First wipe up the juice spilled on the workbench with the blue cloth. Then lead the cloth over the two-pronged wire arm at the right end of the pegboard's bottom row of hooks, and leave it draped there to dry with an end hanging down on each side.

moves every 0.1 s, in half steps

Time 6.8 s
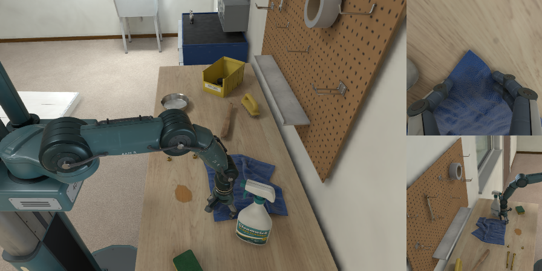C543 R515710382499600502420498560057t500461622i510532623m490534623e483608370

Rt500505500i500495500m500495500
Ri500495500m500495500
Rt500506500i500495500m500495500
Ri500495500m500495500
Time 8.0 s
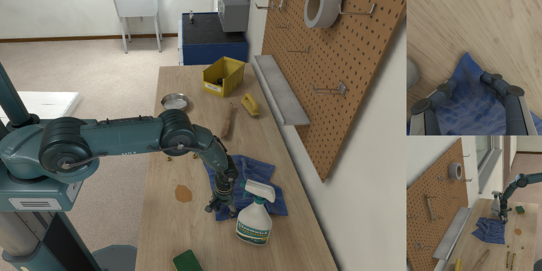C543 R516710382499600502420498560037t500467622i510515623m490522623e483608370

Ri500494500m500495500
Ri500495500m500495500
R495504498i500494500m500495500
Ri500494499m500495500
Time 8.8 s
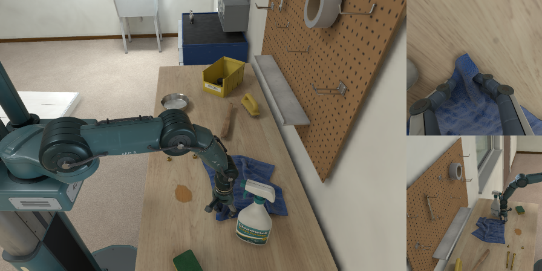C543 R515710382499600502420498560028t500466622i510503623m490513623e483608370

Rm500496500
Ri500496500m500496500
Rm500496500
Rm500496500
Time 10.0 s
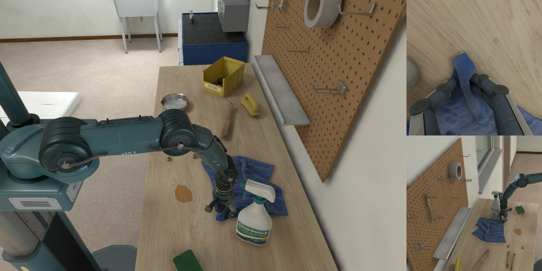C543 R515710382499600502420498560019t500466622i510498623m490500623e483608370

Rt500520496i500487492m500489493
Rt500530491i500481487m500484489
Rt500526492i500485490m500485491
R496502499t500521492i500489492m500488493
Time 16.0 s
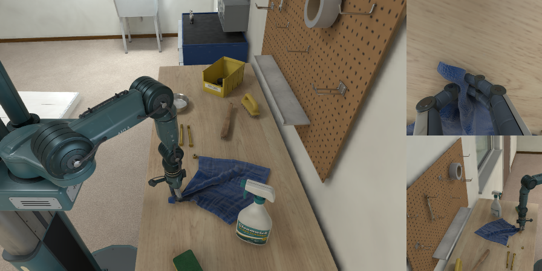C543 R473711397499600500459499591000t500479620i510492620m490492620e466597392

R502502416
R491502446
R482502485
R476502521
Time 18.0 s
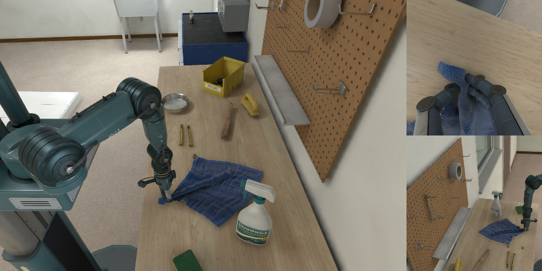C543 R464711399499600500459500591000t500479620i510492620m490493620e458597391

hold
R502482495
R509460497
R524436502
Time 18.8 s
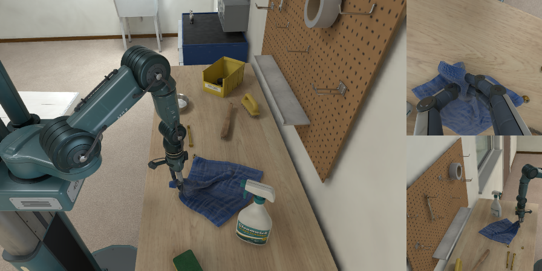C543 R477686401499600500459499591000t500479620i510492620m490493620e466576390

R562414508e496442465
R561412506499500498500
R560412508499500496500
R557410512502504493500
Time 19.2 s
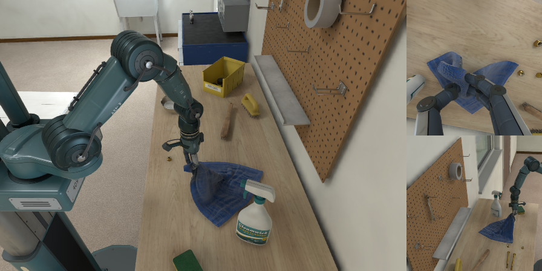C543 R491668403501600500459500591000t500479620i510492620m490493620e464565383

R552408514504508488500
R541404513506510481500
R534400513506514475500
R530398513505516473500
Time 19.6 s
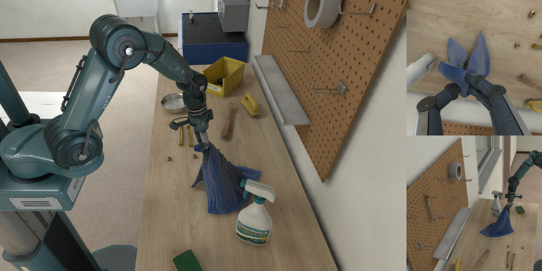C543 R500647406516599503467502594000t500479621i510492620m490493620e457555378

R529398515506516470500
R529400515506516470500
R531400515507516472500
R531398515507516472500
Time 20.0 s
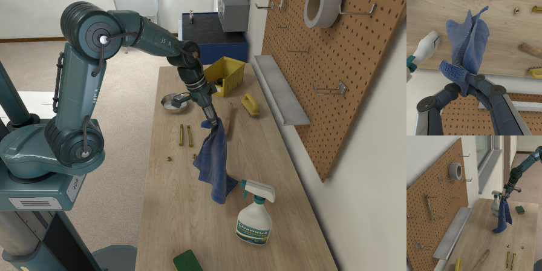C543 R508625410536593505479503598000t500479621i510492620m490493620e448548374

R529400515508516469500
R528404513506516470500
R526410512506514475500
R520430508505512479500
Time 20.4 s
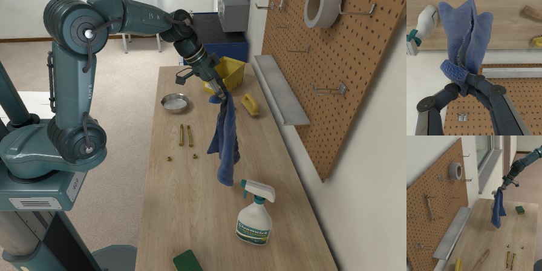C543 R514605413554584505490501600000t500479621i510492619m490493620e442545372

R514452504504508486500
R507474502502504493500
hold
hold
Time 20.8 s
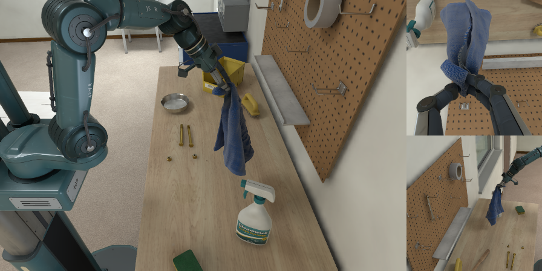C543 R516601414558581504493500600000t500479621i510492619m490493620e441545373

hold
hold
hold
R494500496
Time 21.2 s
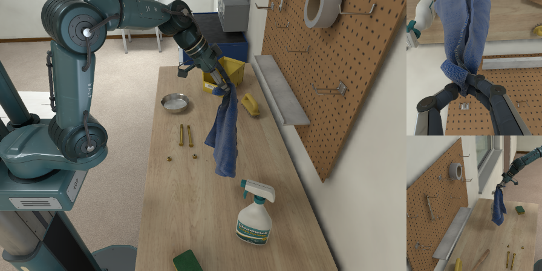C543 R516601414558581504493500600000t500479621i510492619m490493620e441545373

hold
hold
hold
hold
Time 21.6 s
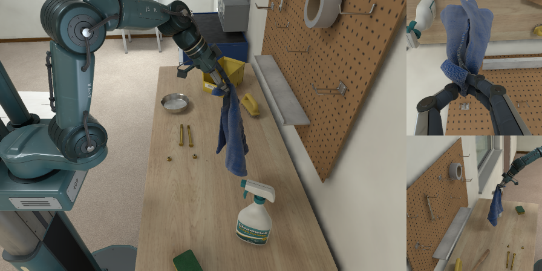C543 R516601414558581504493500600000t500479621i510492619m490493620e441544372

hold
hold
hold
hold
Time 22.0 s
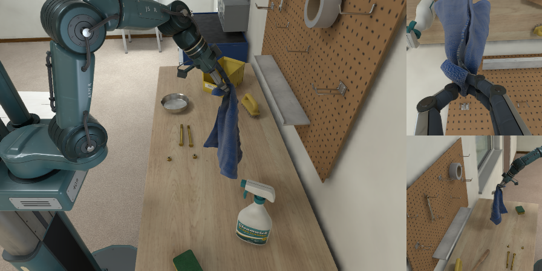C543 R516601414558581504493500600000t500479621i510492619m490493620e441544372

hold
hold
hold
hold
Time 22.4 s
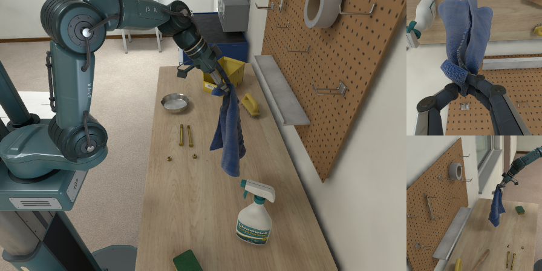C543 R516601414558581504493500600000t500479621i510492619m490493620e441544372

hold
hold
hold
hold
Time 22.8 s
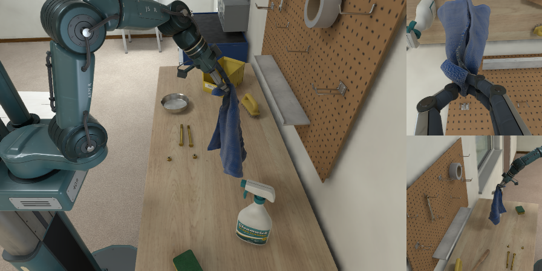C543 R516601414558581504493500600000t500479621i510492619m490493620e441544372

hold
hold
hold
hold
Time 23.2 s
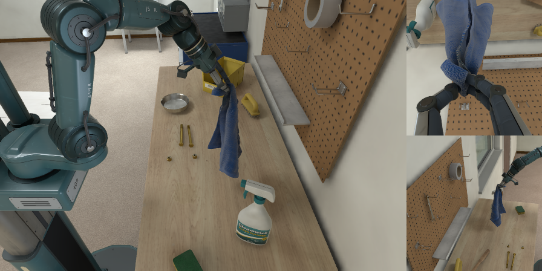C543 R516601414558581504493500600000t500479621i510492619m490493620e441544372

hold
hold
hold
hold
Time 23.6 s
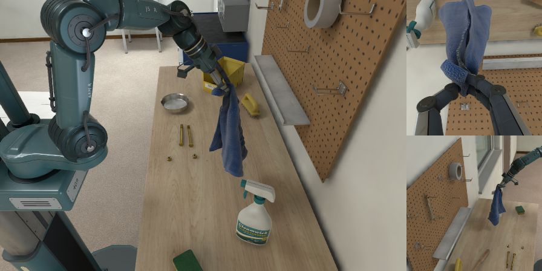C543 R516601414558581504493500600000t500479621i510492619m490493620e441544372

hold
hold
hold
hold
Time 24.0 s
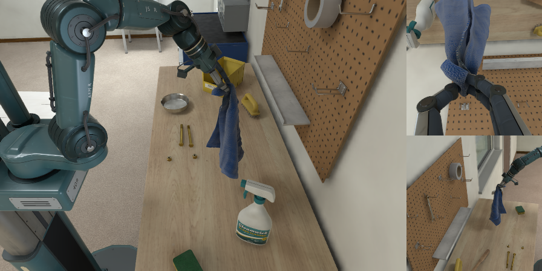C543 R516601414558581504493500600000t500479621i510492619m490493620e441544372

hold
hold
hold
hold
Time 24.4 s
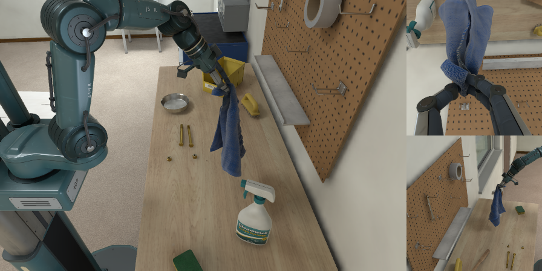C543 R516601414558581504493500600000t500479621i510492619m490493620e441544372

hold
hold
hold
hold
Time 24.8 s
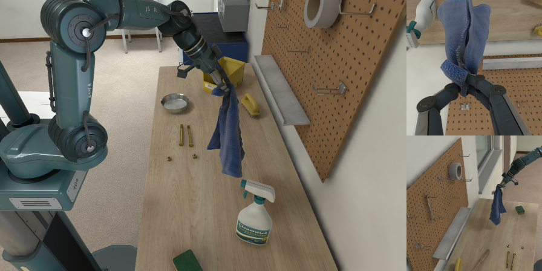C543 R516601414558581504493500600000t500479621i510492619m490493620e441544372

hold
hold
hold
R514492504501500491500
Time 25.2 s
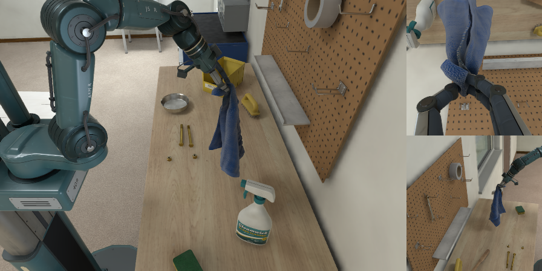C543 R516601414559581504493500600000t500479621i510492619m490493620e441544372

R531486510503498484500
R551480518504496475500
R565474522504496469500
R574470524504494464500
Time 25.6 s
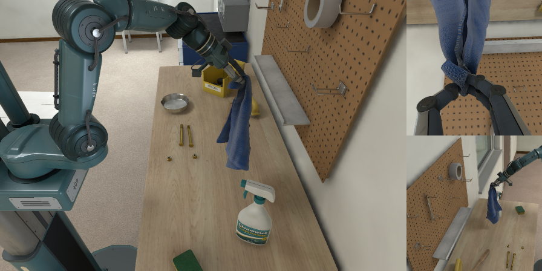C543 R529596418573568507491499600000t500479621i510492619m490493620e444546376

R578470528504494463500
R578470528504494463500
R580468527506496462500e544530523
R583470524506496462500
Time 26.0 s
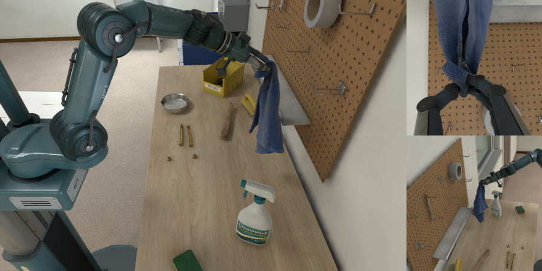C543 R547590425588547512487500599000t500479621i510492619m490493620e452550381

R586476520506496462500
R586482516504496464500
R585486512504498469500
R583492507504498471500
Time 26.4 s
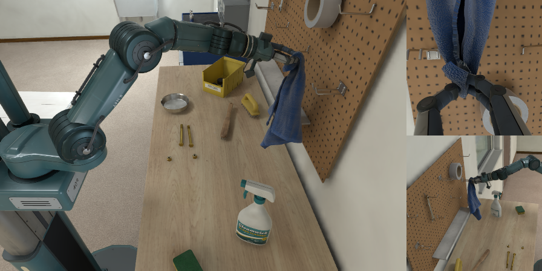C543 R566587429596525515485500599000t500479621i510492619m490493620e463561386

R579494502505500473500
R574494487505500477500
R567494472503502480500
R548494449502502487500
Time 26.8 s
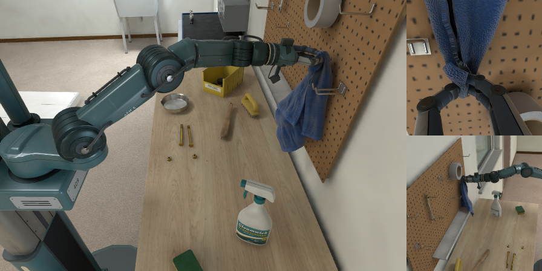C543 R581586426598510515485500599000t500479621i510492619m490493620e474575388

R528492429502504493500
R510488416501504497500
R501490415500504500500
R500492417499504503500
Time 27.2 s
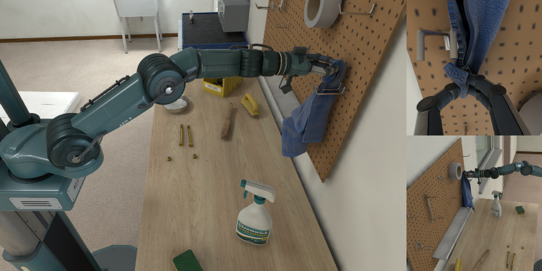C543 R584584408599509512488500599000t500479621i510492619m490493620e476576379

R503496418501504502500
R504502420501504502500
R503508418499504504500
R502522423498504507500
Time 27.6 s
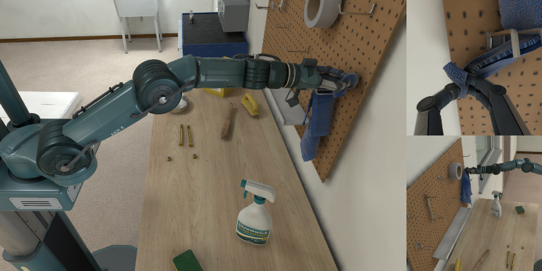C543 R586586392599512509491500600000t500479621i510492619m490493620e475575368

R501538432500504506500
R500558451500502506500
R499570468499502509500
R499574485499502509500
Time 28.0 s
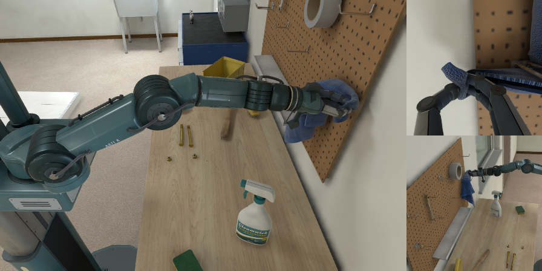C543 R586599383598518507493500600000t500479621i510492619m490492620e476580362

R497574497499500509500
R495572504499500509500
R496566506501500508500
R496558512501500508500
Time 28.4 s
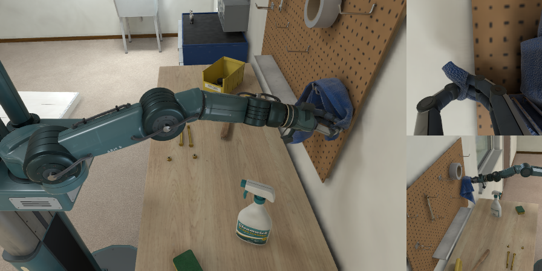C543 R586614384597524507493500600000t500479621i510492619m490492620e477588362

R496550518500500506500
R495542523498500507500
R495536527498500507500
R496528525500500506500
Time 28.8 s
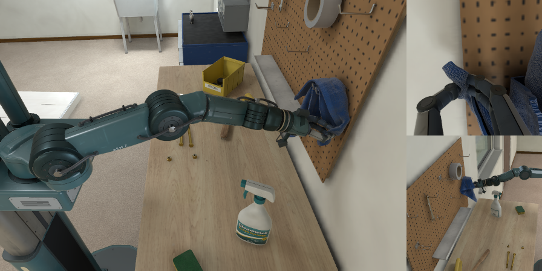C543 R586623390595529507493500600000t500479621i510492619m490492620e479592366

R495524521500500506500
R496514512
hold
hold
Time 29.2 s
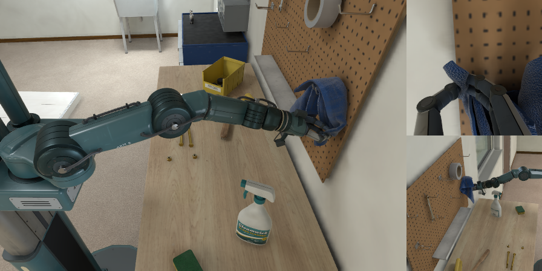C543 R586626392595531507493500600000t500479621i510492619m490492620e480592369

hold
hold
hold
hold
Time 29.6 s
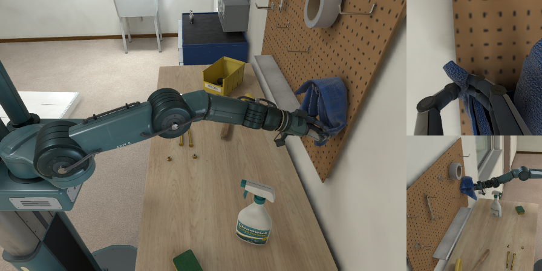C543 R586626392595531507493500600000t500479621i510492619m490492620e480592369

hold
hold
hold
hold
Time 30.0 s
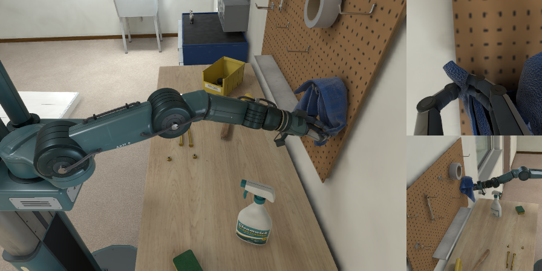C543 R586626392595531507493500600000t500479621i510492619m490492620e480592369

hold
Rt500519492i500491494m500490493
Rt500508498i500508502m500507501
Rt500492501i500528505m500527504
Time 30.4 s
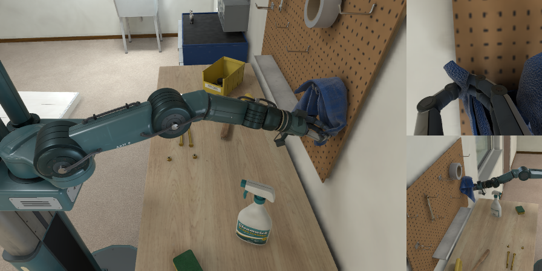C543 R586626392595531507493500600000t500480621i510495620m490495620e480592369

Rt500483502i500540505m500539504
Rt500479502i500538502m500538502
Rt500486501m500528500
Rt500495500m500514499
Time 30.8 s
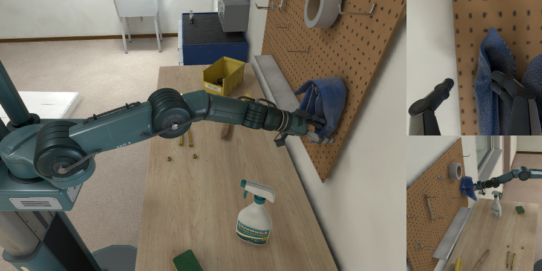C543 R586626392595531507493500600057t500462623i510533624m490534624e480592369

hold
hold
hold
hold
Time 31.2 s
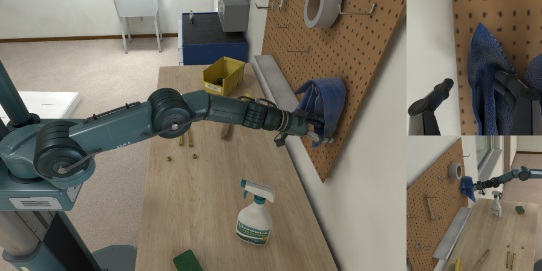C543 R586626392595531507493500600061t500462622i510537623m490537623e480592369

hold
R490496495
R475494494
R458490489
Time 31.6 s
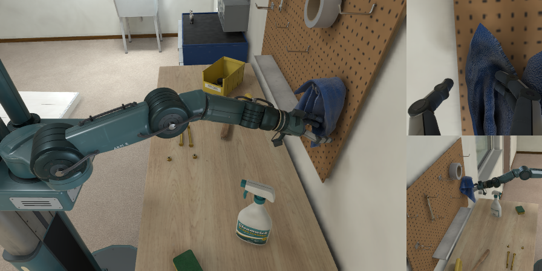C543 R583626392595531507493500600061t500462622i510537623m490537623e478591368

R447488487e465472480
R438484486
R435484489499500504500
R431480491499500509500
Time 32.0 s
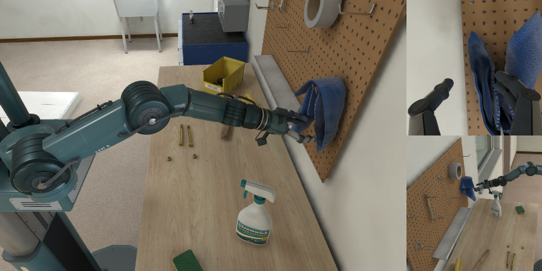C543 R570623390594533507493500600061t500462622i510537623m490537623e469584363

R425476493499500515500
R420474495499500522500
R416470496499500528500
R414468497499500532500
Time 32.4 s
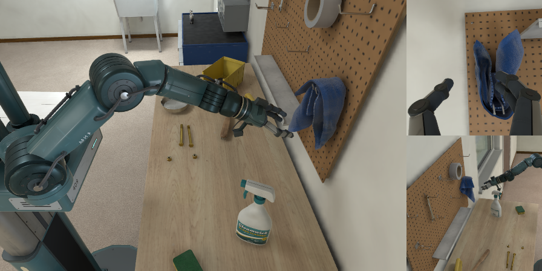C543 R553617389588548506493500600061t500462622i510537623m490537623e458567361

R418470497497500533500
R430474499497500529500
R448480502499500522500
R465488502498500513500
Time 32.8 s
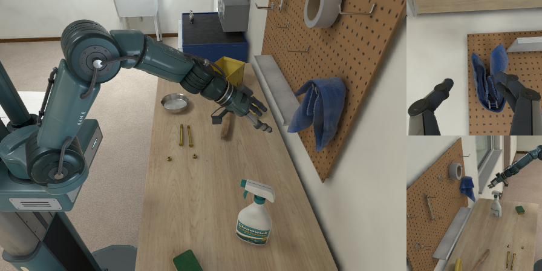C543 R540612389578563506492500600061t500462622i510537623m490537623e450552360

R481494500498500507500
R493498498
hold
hold
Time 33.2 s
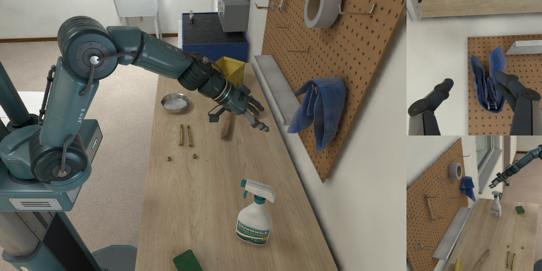C543 R538612389576564505493500600061t500462622i510537623m490537623e449550361

hold
hold
hold
R499496498
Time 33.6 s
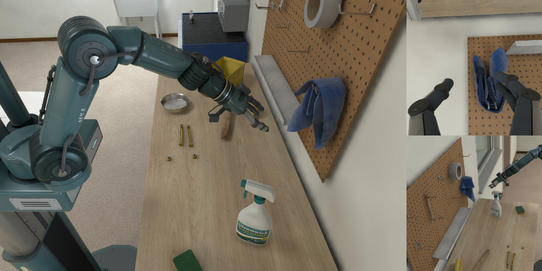C543 R538612389576564505493500600061t500462622i510537623m490537623e449550361

hold
hold
hold
hold
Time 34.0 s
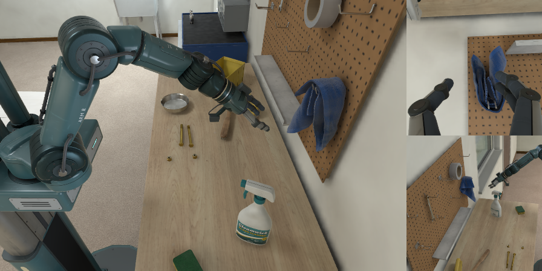C543 R539612389576564505493500600061t500462622i510537623m490537623e449550361

hold
hold
hold
hold
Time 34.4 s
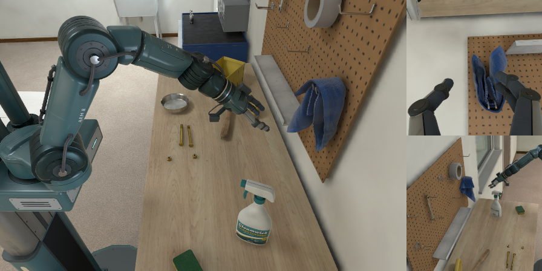C543 R539612389576564505493500600061t500462622i510537623m490537623e449550361

hold
hold
hold
hold
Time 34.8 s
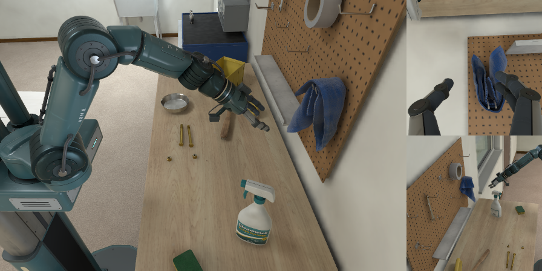C543 R539612389576564505493500600061t500462622i510537623m490537623e449550361

hold
hold
hold
hold
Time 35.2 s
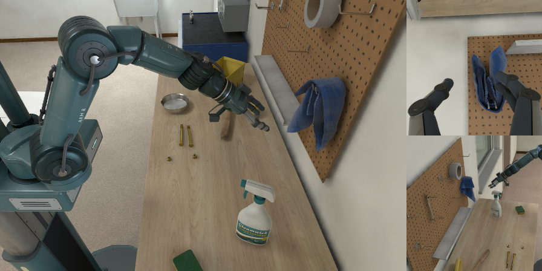C543 R539612389576564505493500600061t500462622i510537623m490537623e449550361

hold
hold
hold
hold
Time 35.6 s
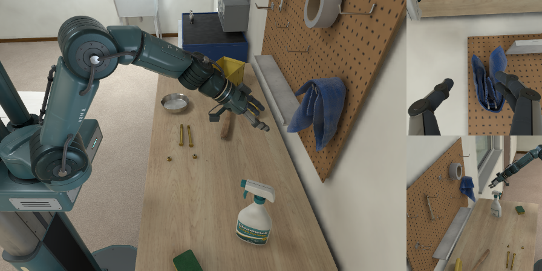C543 R539612389576564505493500600061t500462622i510537623m490537623e449550361

done
